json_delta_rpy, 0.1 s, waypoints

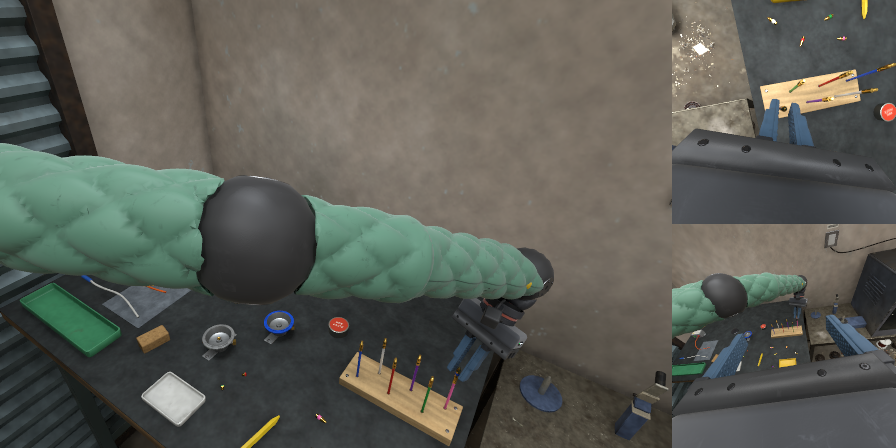R 636 -120 560, 53 78 -34, 83 -55 5, 110. L 953 259 139, -44 -24 -87, -50 87 1, 15. Camera 648 -154 727, 12 83 -54, 99 -11 6

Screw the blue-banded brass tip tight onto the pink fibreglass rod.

{"right": {"position": {"x": -0.1, "y": -0.4, "z": -0.2}, "rotation": {"roll": 0.0, "pitch": -0.1, "yaw": 0.0}}, "left": {"position": {"x": -2.0, "y": -0.9, "z": 2.0}, "rotation": {"roll": -0.5, "pitch": -0.2, "yaw": 43.4}}}
